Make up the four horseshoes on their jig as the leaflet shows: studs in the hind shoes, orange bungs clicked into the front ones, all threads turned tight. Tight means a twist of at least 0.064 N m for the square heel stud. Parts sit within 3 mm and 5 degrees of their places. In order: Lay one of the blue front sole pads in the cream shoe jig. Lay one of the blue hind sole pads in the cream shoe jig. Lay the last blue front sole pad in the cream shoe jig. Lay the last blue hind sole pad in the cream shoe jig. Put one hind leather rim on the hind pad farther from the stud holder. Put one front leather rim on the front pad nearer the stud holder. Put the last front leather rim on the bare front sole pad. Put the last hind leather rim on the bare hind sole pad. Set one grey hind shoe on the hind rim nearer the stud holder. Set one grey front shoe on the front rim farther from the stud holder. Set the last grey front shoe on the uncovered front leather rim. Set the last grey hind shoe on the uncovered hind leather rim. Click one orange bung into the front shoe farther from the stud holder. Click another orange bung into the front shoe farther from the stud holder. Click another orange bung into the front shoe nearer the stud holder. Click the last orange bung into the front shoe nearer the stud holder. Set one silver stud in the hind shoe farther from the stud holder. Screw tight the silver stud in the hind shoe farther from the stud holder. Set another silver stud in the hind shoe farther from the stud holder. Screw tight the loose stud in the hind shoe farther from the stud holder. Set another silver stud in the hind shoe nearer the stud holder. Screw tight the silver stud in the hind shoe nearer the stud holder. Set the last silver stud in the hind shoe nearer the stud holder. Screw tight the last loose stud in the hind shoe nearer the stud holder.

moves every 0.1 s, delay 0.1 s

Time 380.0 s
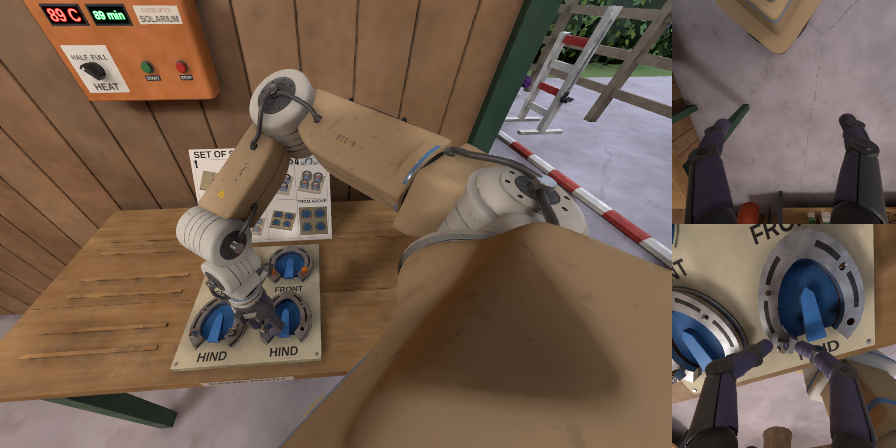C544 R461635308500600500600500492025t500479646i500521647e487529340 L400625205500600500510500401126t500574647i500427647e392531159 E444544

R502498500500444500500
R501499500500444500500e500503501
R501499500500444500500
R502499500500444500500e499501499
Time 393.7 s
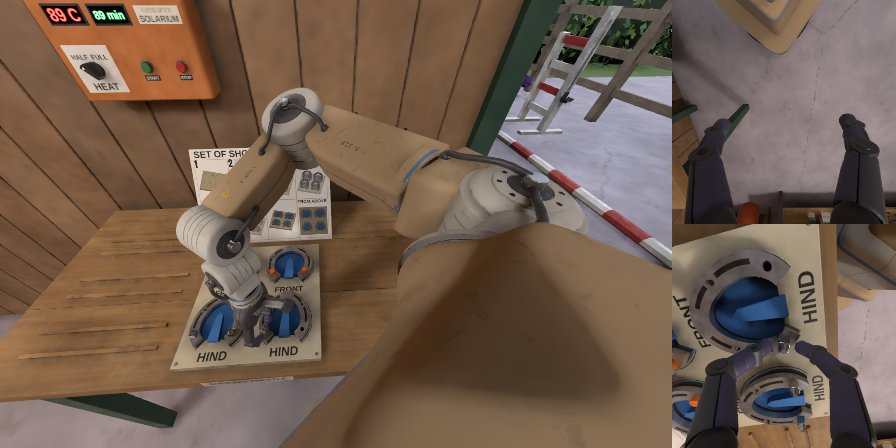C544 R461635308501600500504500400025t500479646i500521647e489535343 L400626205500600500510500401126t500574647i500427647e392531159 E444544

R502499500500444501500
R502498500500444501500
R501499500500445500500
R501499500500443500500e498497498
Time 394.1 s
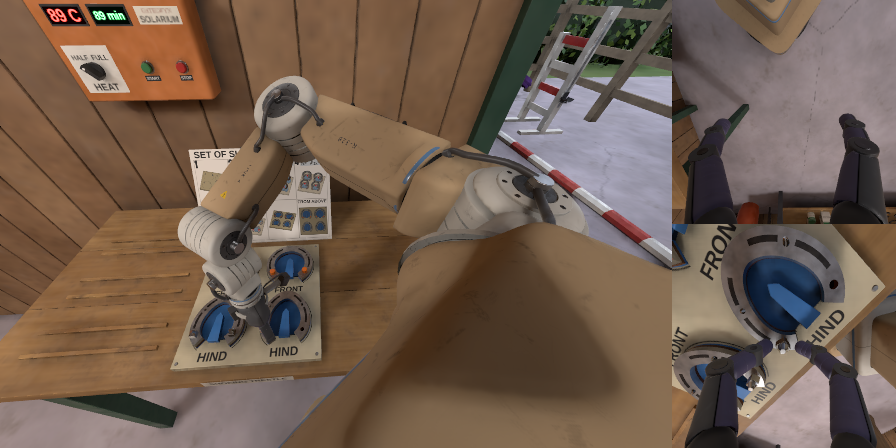C544 R461635308500600500578500437025t500479646i500521647e488531341 L400626205500600500510500401126t500574647i500427647e392531159 E444544

R501499501500443500500
R501499500500444501500e500501500
R501498500500443501500
R502499500500444500500e499499499
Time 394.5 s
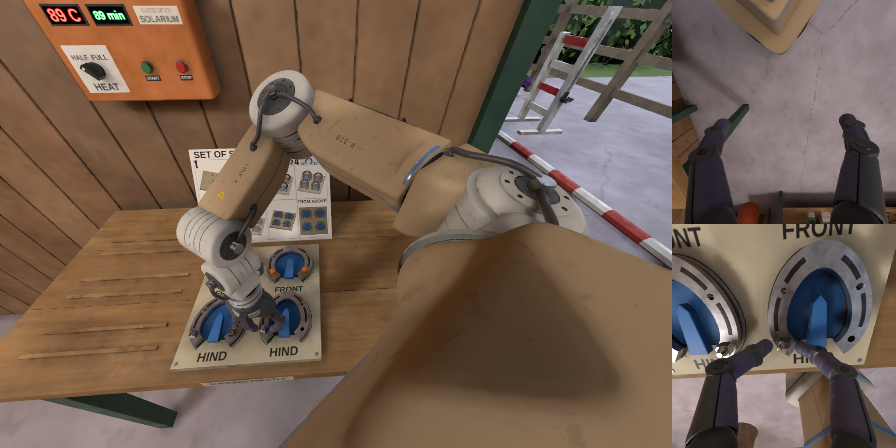C544 R461635308500600500600500508025t500479646i500521647e487530340 L400626205500600500510500401126t500574647i500427647e392531159 E444544

R502499500500444500500e500504500
R502499500499444500500
R501500500499447500500e500500500
R501499500500468501500
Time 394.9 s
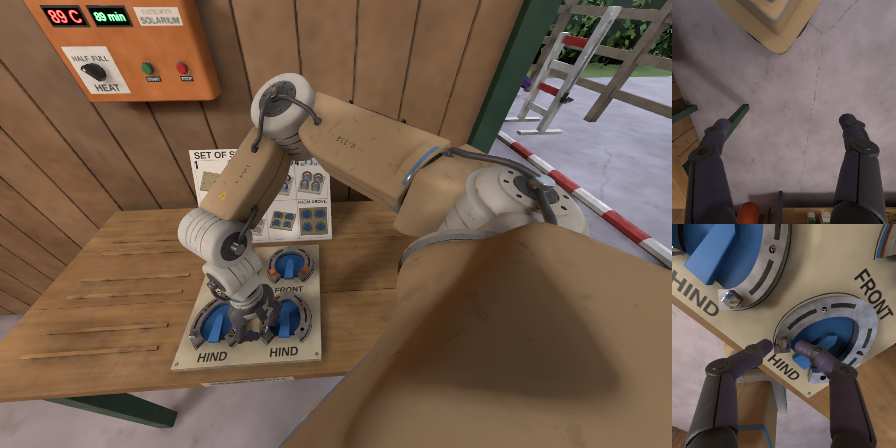C544 R461636308501600500559500580025t500479646i500521647e487531340 L399626205500600500510500401126t500574647i500427647e392531159 E444544

R502499500500489500500
R501498500500498500500
R501499500
Rt500506500i500495500
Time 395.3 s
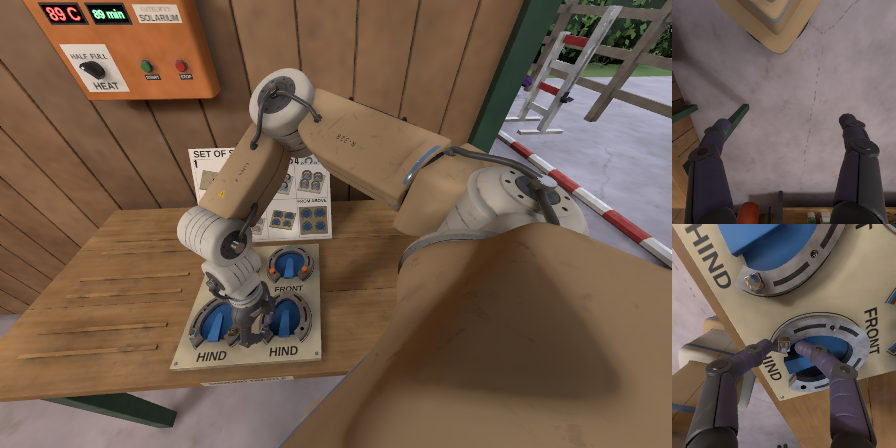C544 R461635308500600500534500594025t500479646i500521647e487529340 L399625205500600500510500401126t500574647i500427647e392531159 E444544

hold
Rt500506500i500495500
Rt500506500i500495500
Rt500506500i500495500
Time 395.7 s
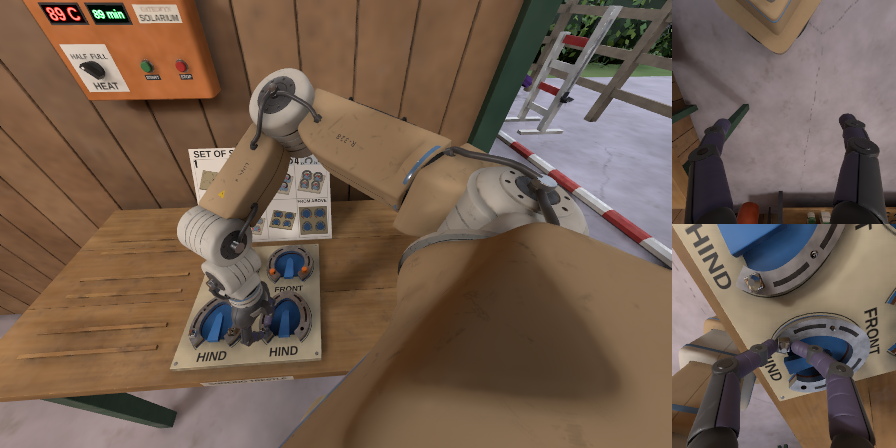C544 R461635308500600500534500594013t500486647i500515647e487529340 L400625205500600500510500401126t500574647i500427647e392531159 E444544

Rt500501499i500495500
Rt500504498i500496498
Rt500508497i500490496
Rt500512495i500485493
Rt500513495i500484493
R502499500500504500500
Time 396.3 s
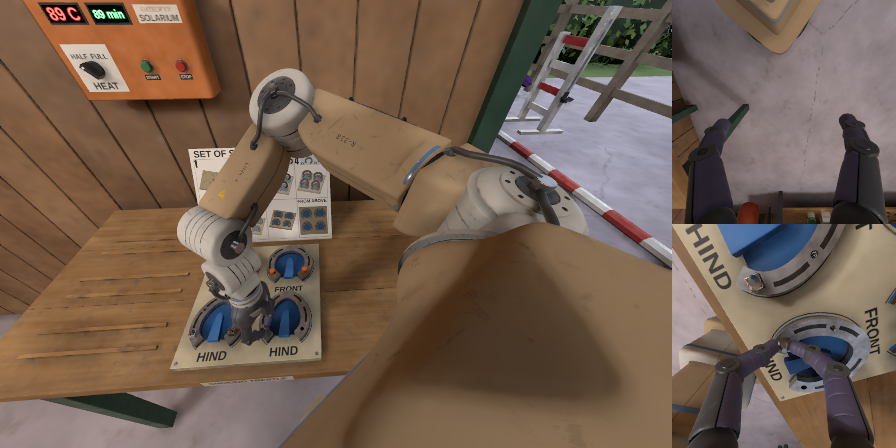C544 R461635308500600500534500594009t500487646i500513646e487529340 L400625205500600500510500401126t500574647i500427647e392531159 E444544

R502499500500523500500
R502499500500544500500
R501499500500554500500
R501499501500557500500
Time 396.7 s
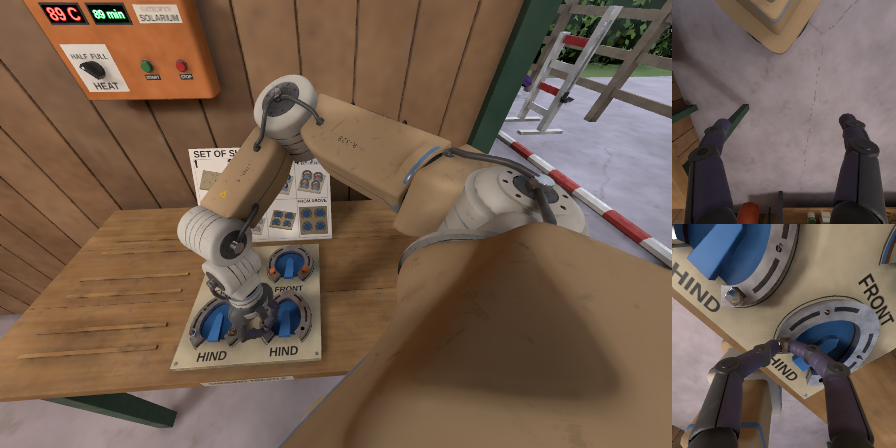C544 R461635308500600499579500562009t500488646i500513646e489533342 L400625205500600500510500401126t500574647i500427647e392531159 E444544

R501499501501556500500
R501499500501557500500
R502499500500557500500
R502499500500556500500e501506501
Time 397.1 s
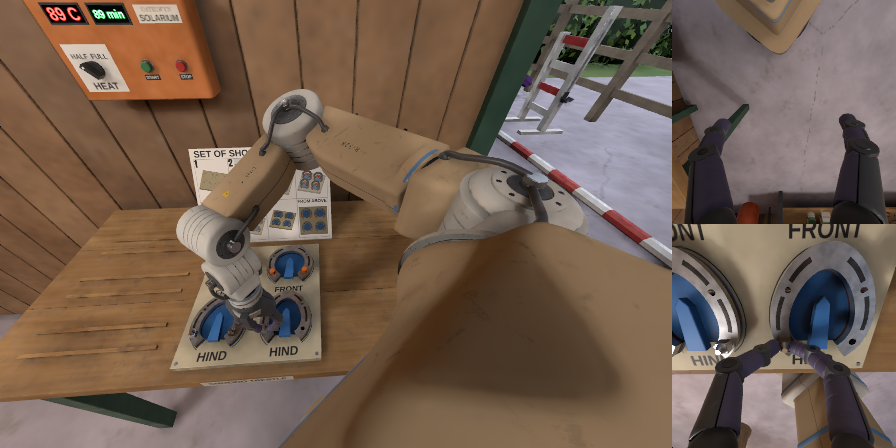C544 R461635308500600500598500481009t500488646i500513646e490537344 L400625205500600500510500401126t500574647i500427647e392531159 E444544

R502499500500556500500
R502499500500556500500
R502499500500556500500
R502499500500555500500
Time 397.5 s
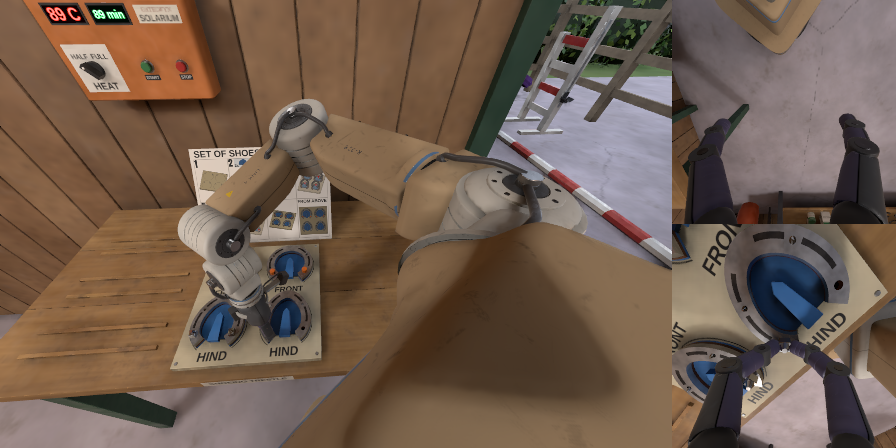C544 R461635308500600500551500414009t500488646i500513646e492541344 L400625205500600500510500401126t500574647i500427647e392531159 E444544

R502498500500556500500e501504500
R501499500500556500500e498498498
R501499499500556500500
R501498499500557500500e500500500
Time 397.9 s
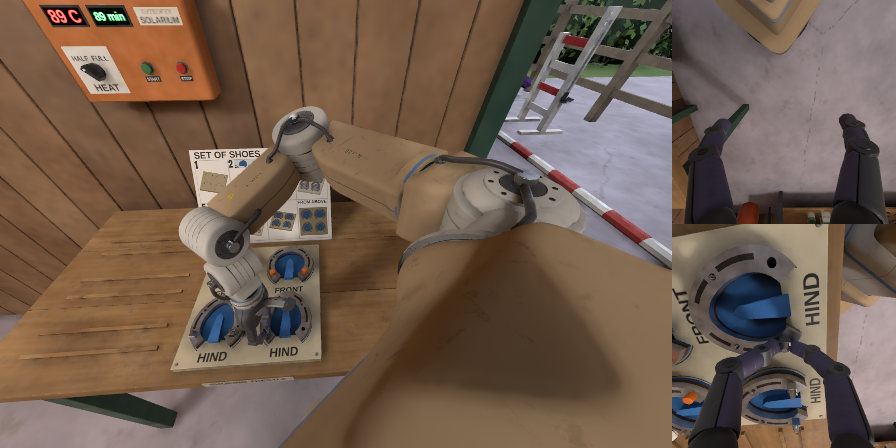C544 R461636308500600500468500405009t500488646i500513646e492543345 L400626205500600500510500401126t500574647i500427647e392531159 E444544

R501499500500556500500e498497499
R501499500500556500500
R501498500500557500500e500500500
R501499500500557500500e500497500
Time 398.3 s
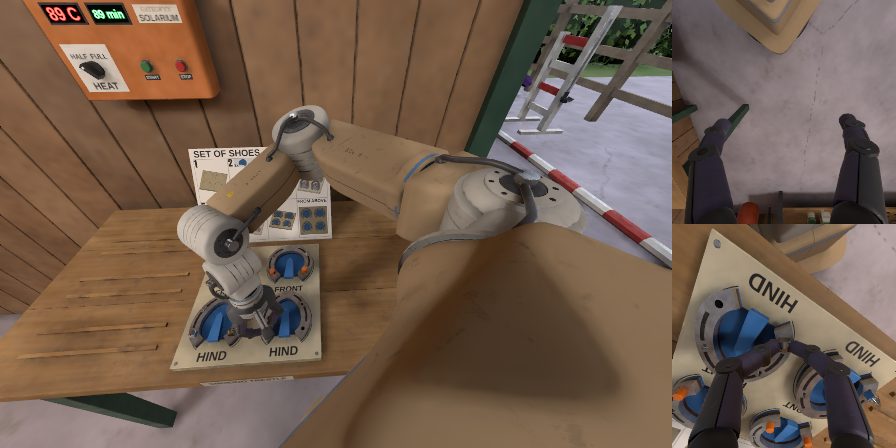C544 R461636309500600500407500462009t500488646i500513646e492542344 L399625205500600500510500401126t500574647i500427647e392531159 E444544

R501499499500556500500
R502498499500552500500
R501498500500532500500
R501499500
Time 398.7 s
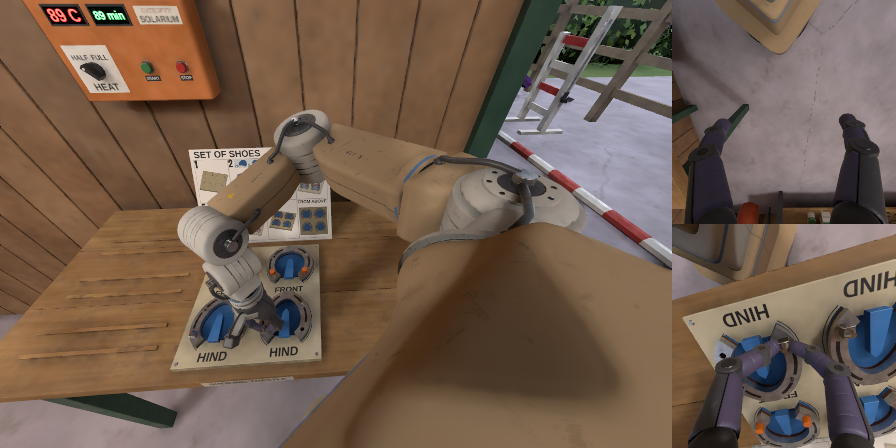C544 R461636308500600500404500527010t500488646i500514647e492544345 L400626205500600500510500401126t500574647i500427647e392531159 E444544

hold
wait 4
Rt500506498i500491497
R502498499t500499500i500499500
Rt500498500i500502500
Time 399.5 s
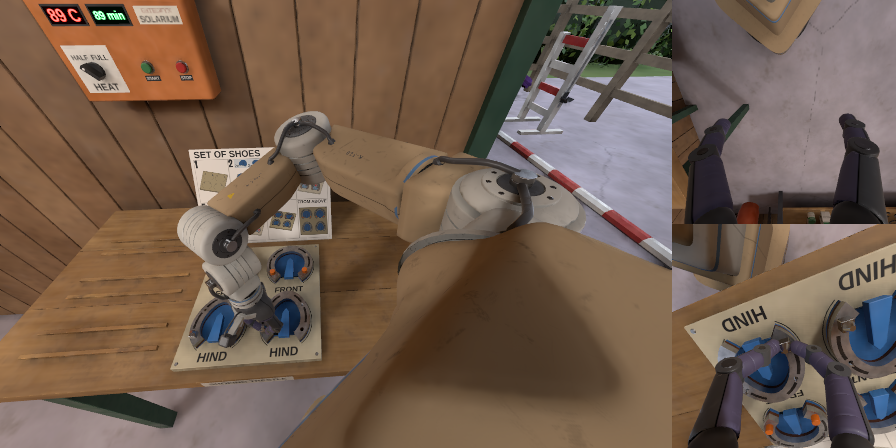C544 R461636308501600500405501531010t500488646i500515647e492544345 L400626205500600500510500401126t500574647i500427647e392531159 E444544

Rt500496500i500503500
Rt500490499i500507499
Ri500508499
Rt500495500i500504500
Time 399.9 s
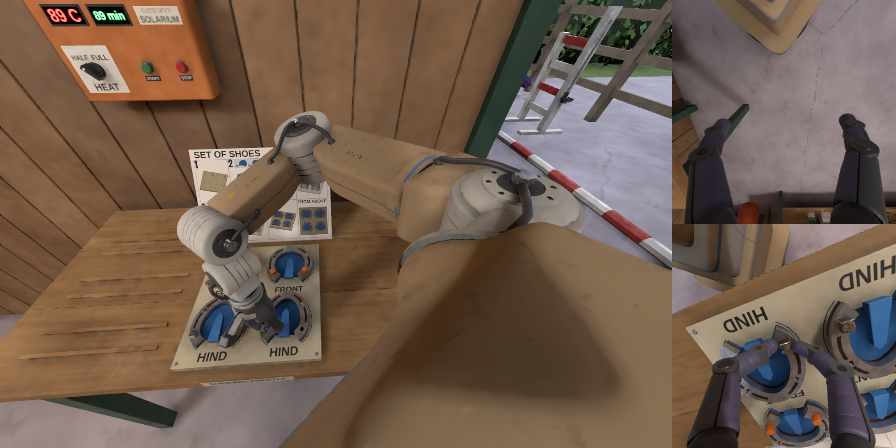C544 R461636308501600500405501531020t500483646i500519647e492544345 L400626205500600500510500401126t500574647i500427647e392531159 E444544

Ri500501500
Ri500498500
hold
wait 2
R501489500t500504499i500495499e498485500
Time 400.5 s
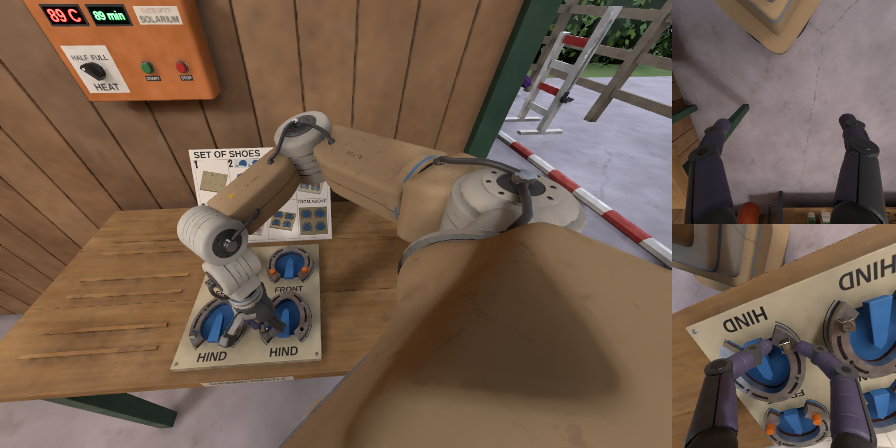C544 R461636308501600500405501532028t500478646i500522647e492544345 L399626205500600500510500401126t500574647i500427647e392531159 E444544

R504480502t500513496i500482494e500476502
R516483510500499500500t500506498i500492498e511482510
R529490520500498500500t500498501i500503501e527491521
R540496528500496500500e538497526
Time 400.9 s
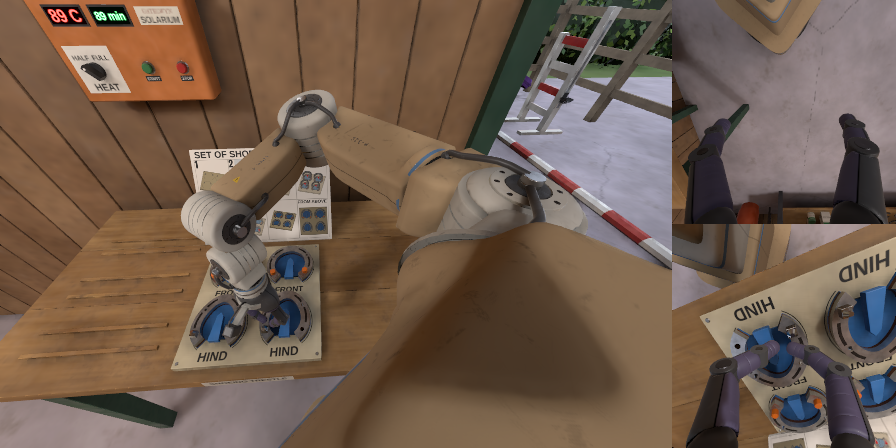C544 R468630313500600500405500530011t500485644i500513644e498537350 L400626205500600500510500401126t500574647i500427647e392531159 E444544

R547499534500495500500e548496528
R550499535500495500500e556498526
R551499535500496499500e562499521
R549499535500496499500
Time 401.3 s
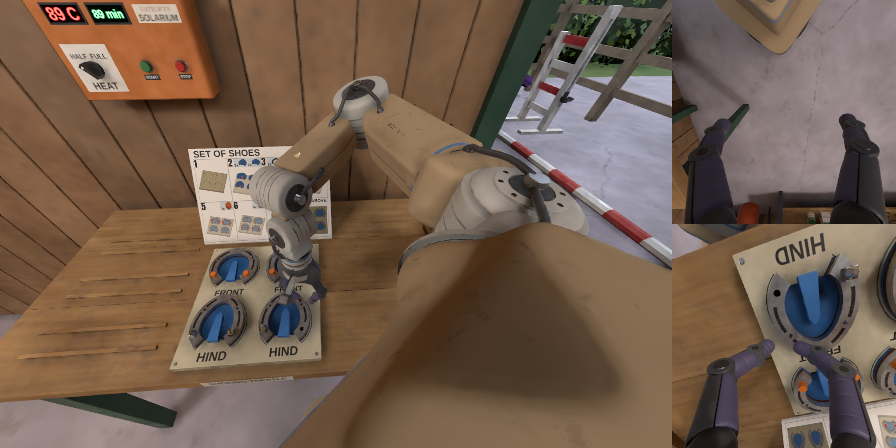C544 R488629328500600500403500523022t500481646i500519646e522535361 L399625205500600500510500401126t500574647i500427647e392531159 E444544

R550499534500495499500
R550499534500495500500
R550499535500496500500
R551499535501496499500
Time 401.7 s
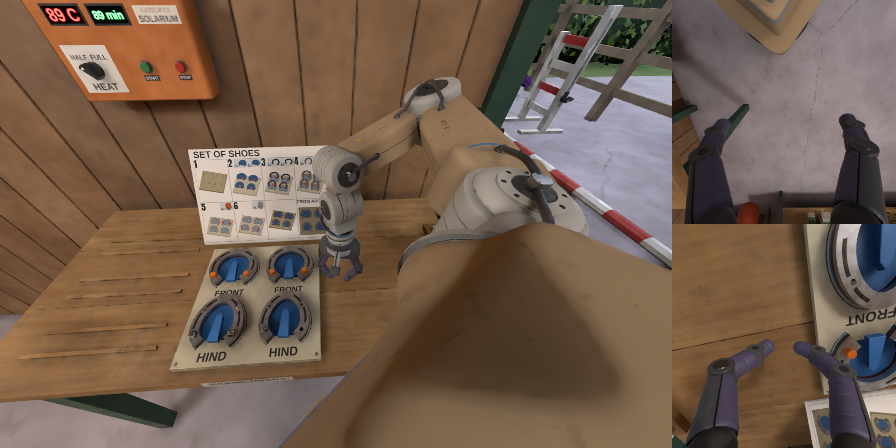C544 R510629344500600499401500516022t500481646i500519646e554537362 L399625205500600500510500401126t500574647i500427647e392531159 E444544

R551499535501495499500
R551499535501495500500
R551499534501495500500
R550499533501495499500
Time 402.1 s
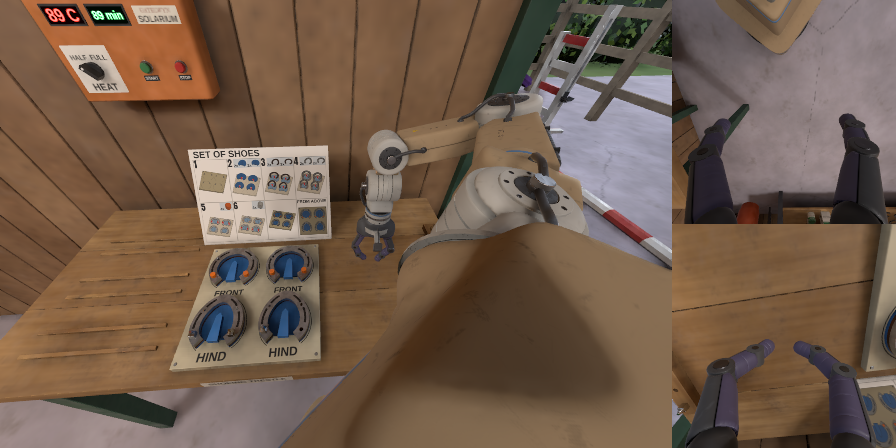C544 R531629359499600499400499509022t500481646i500519646e580540351 L399625205500600500510500401126t500574647i500427647e391531159 E444544

R550499534500495499500
R549498534501495499500e520493485
R550498534501495499500
R549498534501495500500
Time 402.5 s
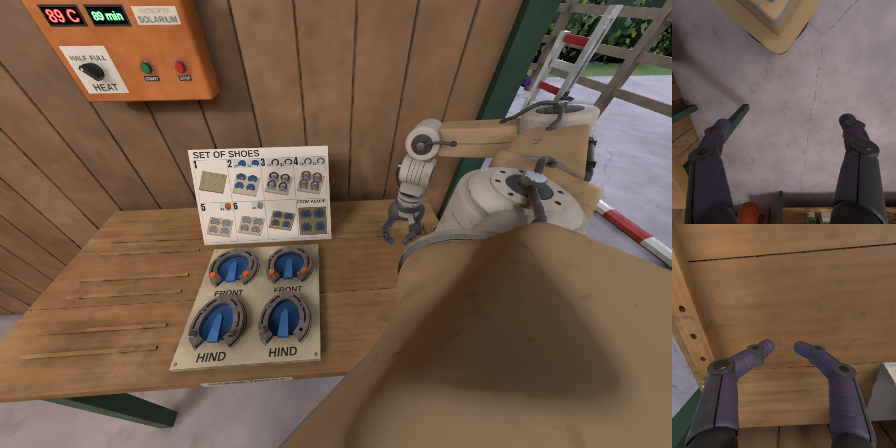C544 R553630374500600498400500502022t500481646i500519646e590539343 L399626205500600500510500401126t500574647i500427647e391531159 E444544

R549499534501495500500
R548498534502495499500
R547499533502496499500
R539501528501496499500
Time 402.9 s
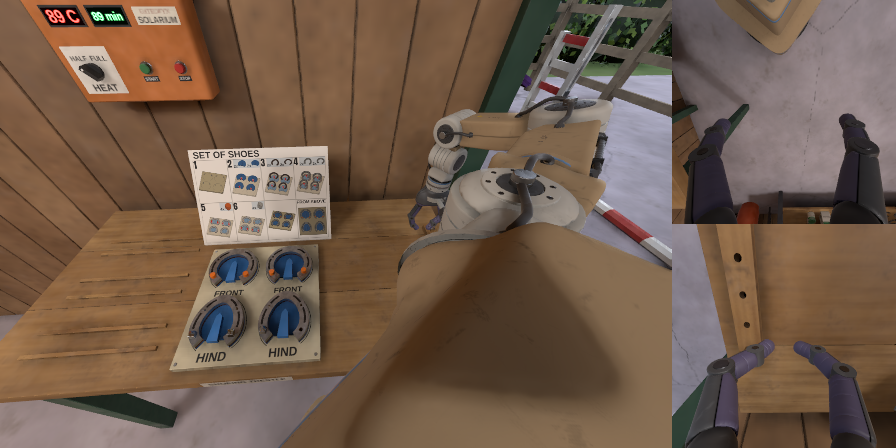C544 R575630389499600499400499495022t500481646i500519646e589537344 L399626205500600500510500401126t500574647i500427647e391531159 E444544

R529504521501497499500
R517509512501498499500
R508511506
R503506502
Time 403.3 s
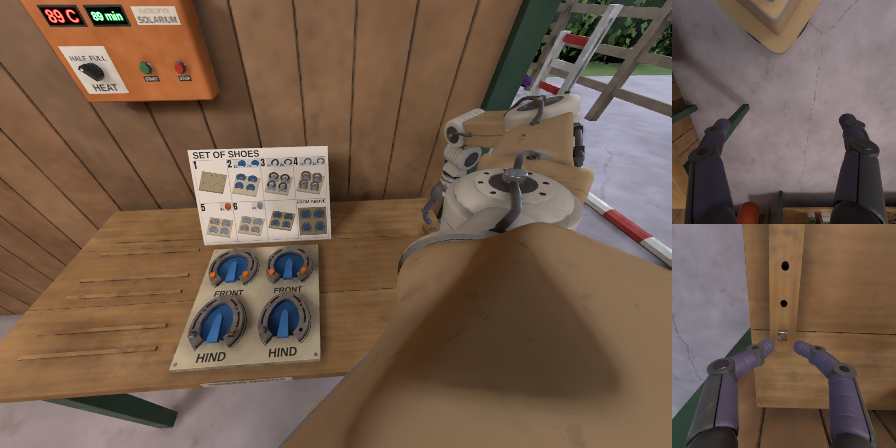C544 R584634396500600499400500492022t500481646i500519646e584538348 L399626205500600500510500401126t500574647i500427647e391531159 E444544

hold
hold
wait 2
R499499499
R498499498
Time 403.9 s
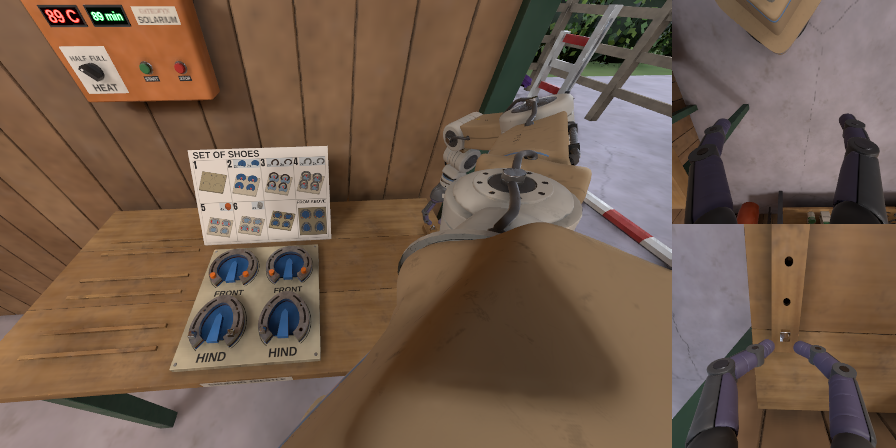C544 R584634396500600500400500492022t500481646i500519646e584538348 L399626205500600500510500401126t500574647i500427647e391531159 E444544

hold
hold
R500498498
hold
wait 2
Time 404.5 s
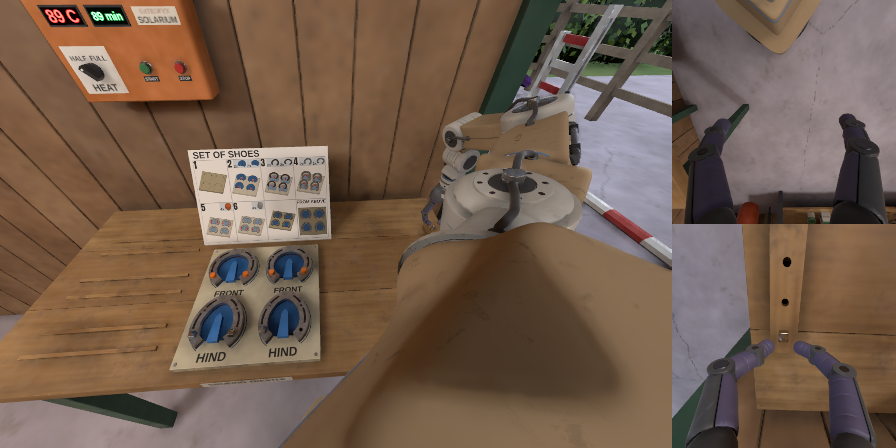C544 R584635396500600500400500492022t500481646i500519646e584538348 L399626205500600500510500401126t500574647i500427647e391531159 E444544

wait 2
R500503498
R501508498501501500500
R501510498
R501510498500501501500
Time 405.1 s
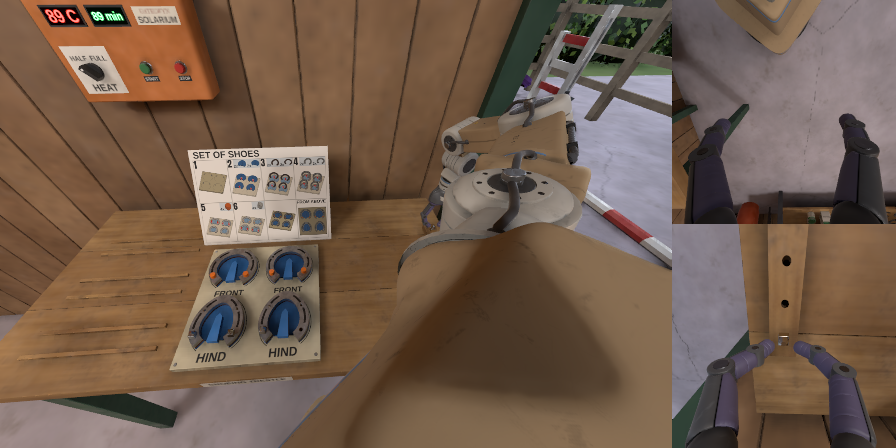C544 R584638396500600500400500493022t500481646i500519646e583539348 L399626205500600500510500401126t500574647i500427647e391531159 E444544

R501507498
R501504499
hold
hold
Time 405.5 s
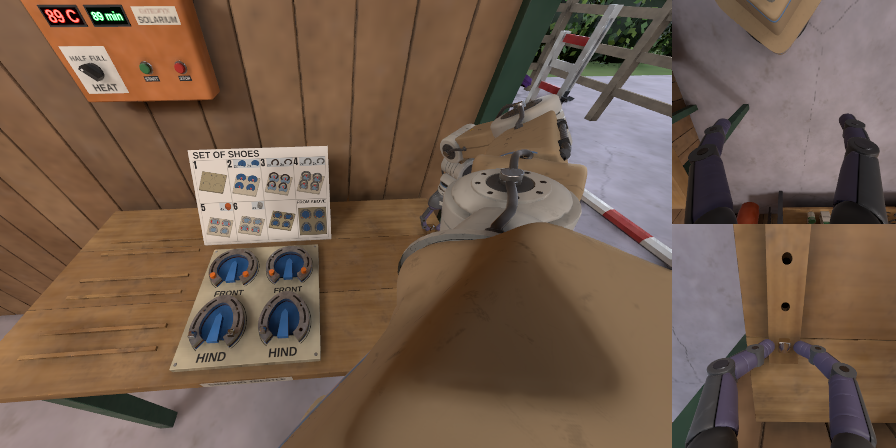C544 R584641396499600500400499494022t500481646i500519646e582539349 L399626205500600500510500401126t500574647i500427647e391531159 E444544

hold
hold
hold
R501498498
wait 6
R499498499
R498498499
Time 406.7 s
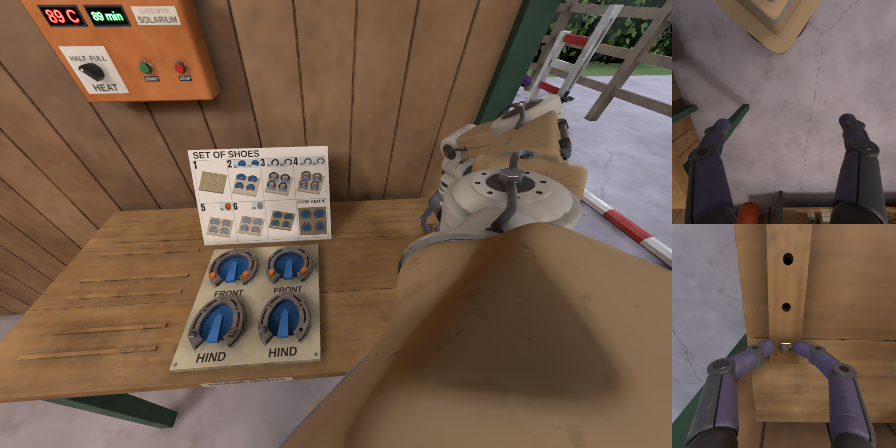C544 R584641395499600500400499494022t500481646i500519646e583539349 L399626205500600500510500401126t500574647i500427647e391531159 E444544

hold
hold
hold
Rt500505500i500496500
hold
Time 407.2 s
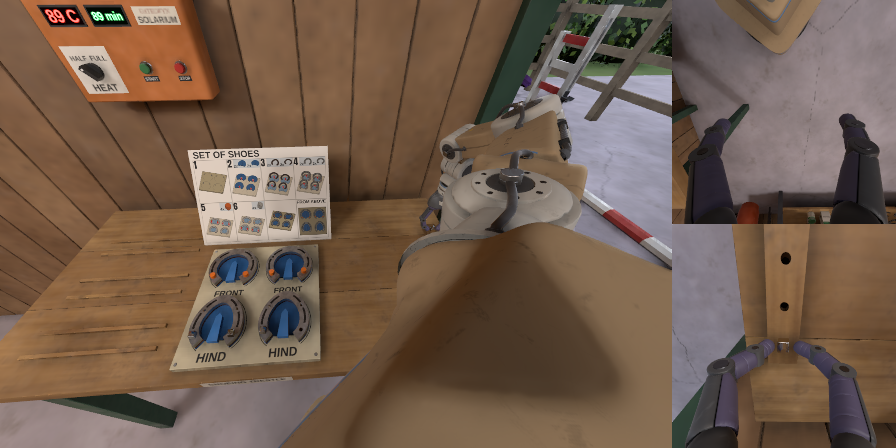C544 R584641396499600500400499494020t500482646i500519646e582539349 L399626205500600500510500401126t500574647i500427647e391531159 E444544

Rt500505500i500496500
Rt500505500i500496500
Rt500505500i500496500
Rt500500499i500499500
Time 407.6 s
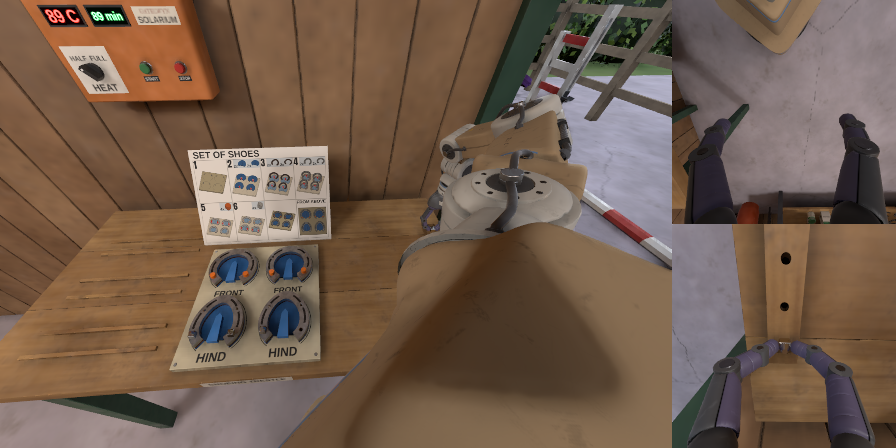C544 R584641396499600500400499494011t500487647i500515647e582539349 L399626205500600500510500401126t500574647i500427647e391531159 E444544

Rt500504498i500495498
Rt500508496i500489495
Rt500512495i500484493
hold
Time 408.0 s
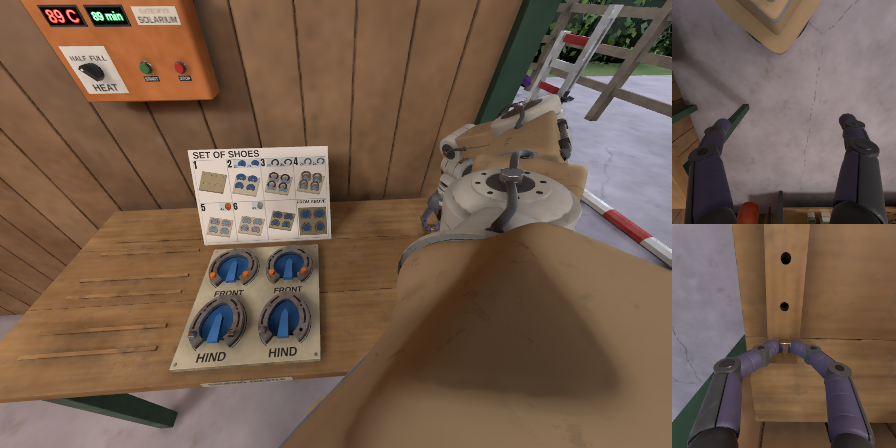C544 R584641395499600500400499494009t500488645i500513646e582539349 L399626205500600500510500401126t500574647i500427647e391531159 E444544

hold
Rt500510496
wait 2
R500487498
R498475497500498500500
R490470491500488500500
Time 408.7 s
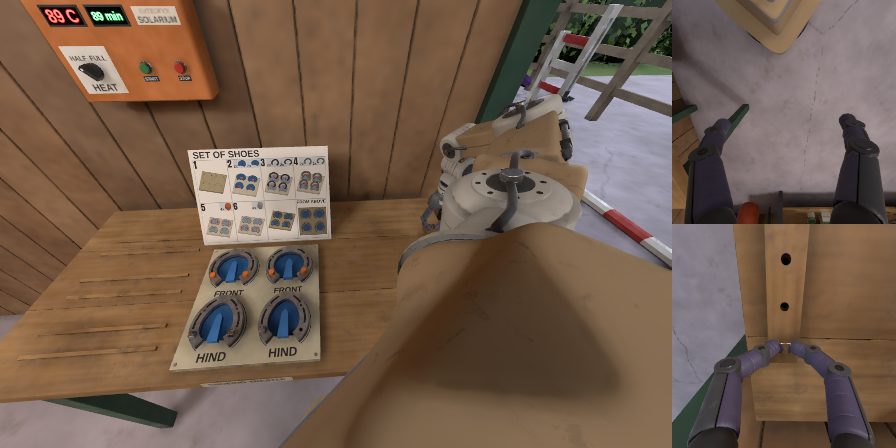C544 R583637395499600500400499493009t500488646i500513646e585538347 L399626205500600500510500401126t500574647i500427647e391531159 E444544

R481470485500476500500
R470481477500462500500
R461493471500452500500
R457498469500447500500
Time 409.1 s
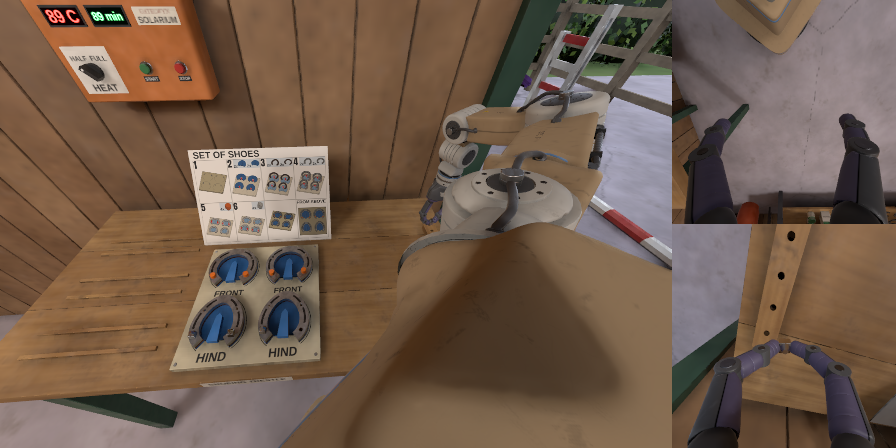C544 R573628388500600500413500450009t500488646i500513646e591534342 L399626205500600500510500401126t500574647i500427647e391531159 E444544

R457499469500447500500
R456499467500445500500e496502504
R457498468499446500500e492505508
R456498468499447501500e486505512
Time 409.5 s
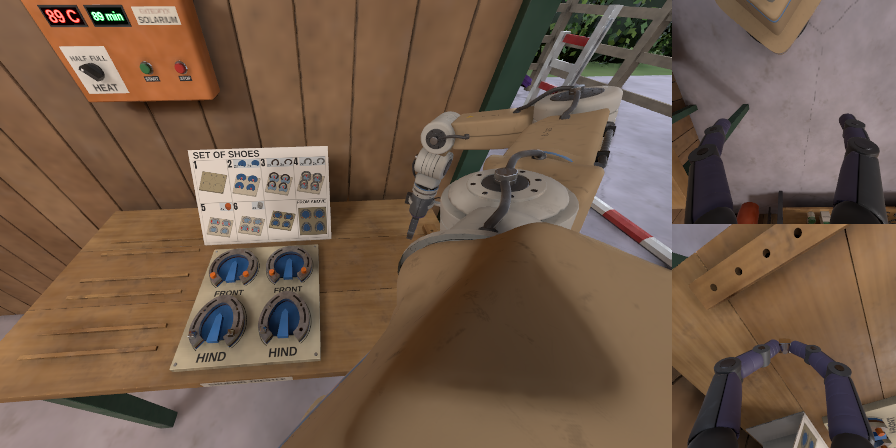C544 R556628376501600501467501406009t500488646i500513646e590534343 L399626205500600500510500401126t500574647i500427647e391531159 E444544

R456499468499447501500e483504514
R457499469500447500500e477507519
R457499468500446500500
R458498469499447500500
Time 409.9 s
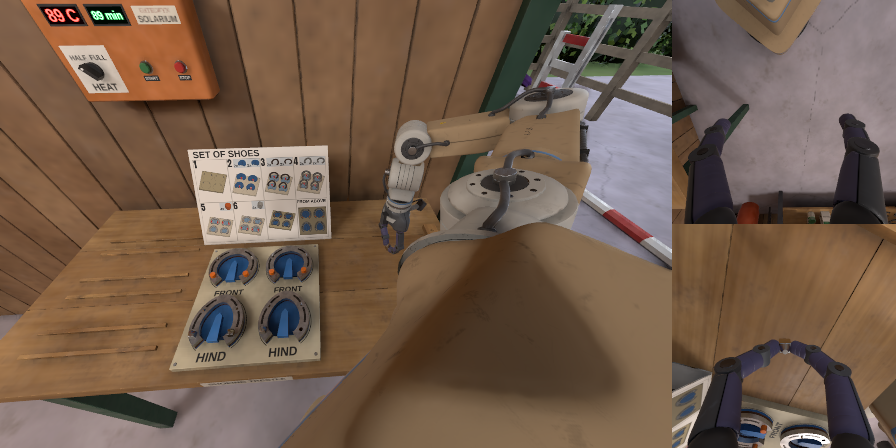C544 R535628361500600501555501417009t500488646i500513646e580537351 L399625205500600500510500401126t500574647i500427647e391531159 E444544

R457498468499447500500
R456498468500447500500
R456499468500446500500e448509520
R457499467499446501500e442500516
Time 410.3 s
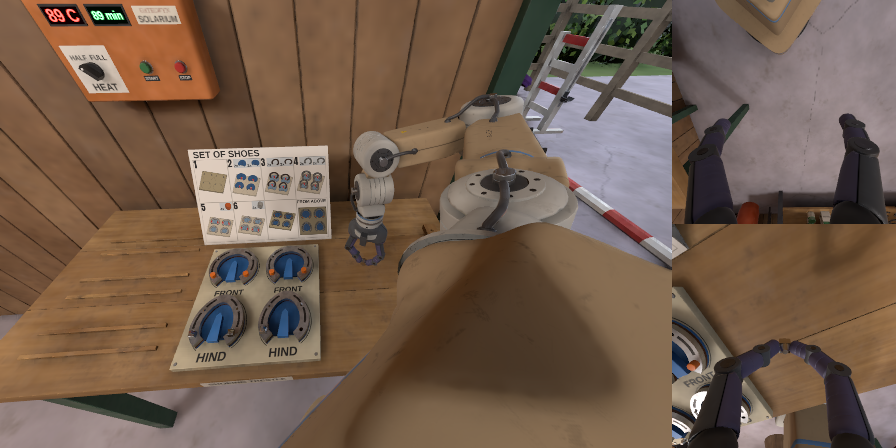C544 R516628347500600501599500484009t500488646i500513646e560542360 L399625205500600500510500401126t500574647i500427647e391531159 E444544

R458498467499447500500e436491512
R460498465500446500500e429483506
R463498463500447500500e429481498
R468498461500448500500e435487492
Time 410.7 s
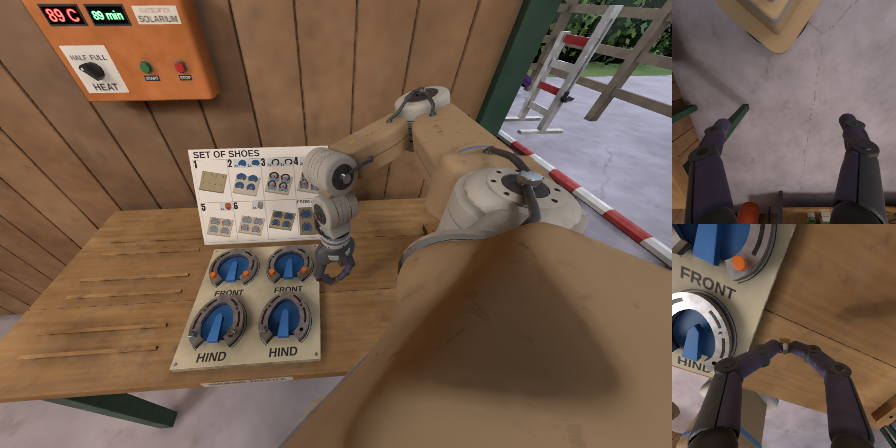C544 R498628333500600501579499561009t500488646i500513646e531536363 L399625205500600500510500401126t500574647i500427647e392531159 E444544

R470498458499448501500
R477499461499455501500
R483501466499463500500e456495481
R489504475500473500500e465495483
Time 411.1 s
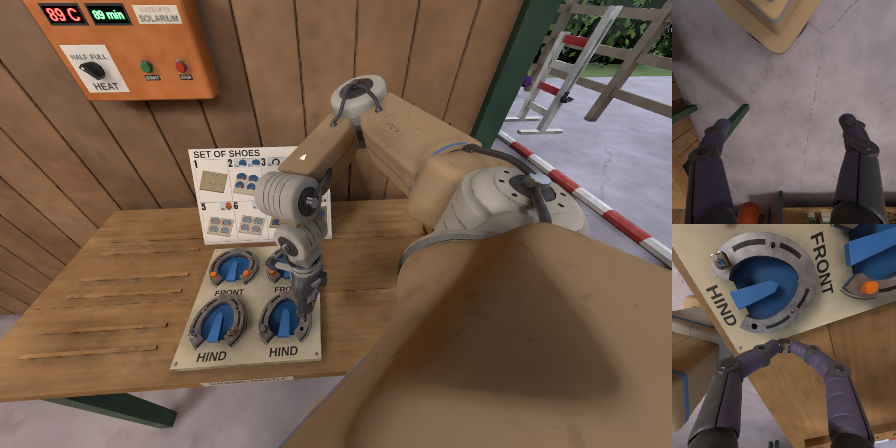C544 R486628316500600500517500599009t500488646i500513646e507534355 L399625205500600500510500401126t500574647i500427647e392531159 E444544

R493505485500483501500e480500489
R497507491499490501500e491506496
R500509496499495500500e497509498 Le500502501
Re500508499
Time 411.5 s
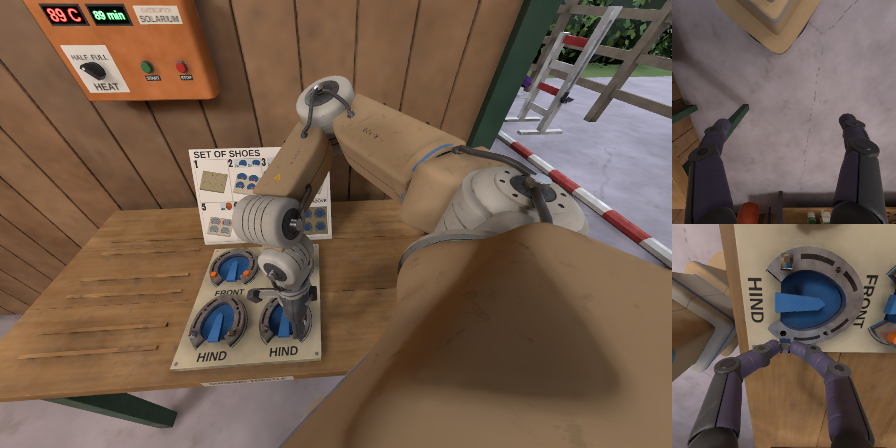C544 R483630310500600500493500600009t500488646i500513646e501535352 L399625205500600500510500401126t500574647i500427647e392531159 E444544

R501501500
hold
hold
hold
